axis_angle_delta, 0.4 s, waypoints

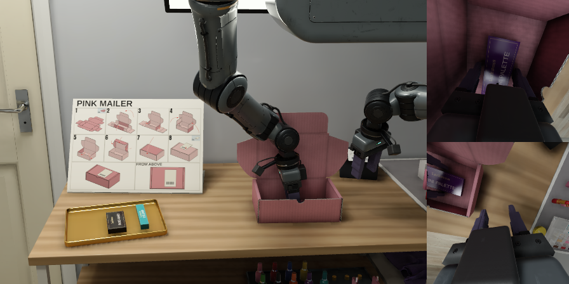R 409 -183 135, 31 -1 -95, 45 -88 16, 47. L 438 1 19, 0 -18 -98, -100 3 0, 71. Base. Camera -871 299 655, 95 -5 -32, -5 -100 0

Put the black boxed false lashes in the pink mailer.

left position: -0.1 0.7 7.3; rotation: -0.02 0.27 0.96 1.6
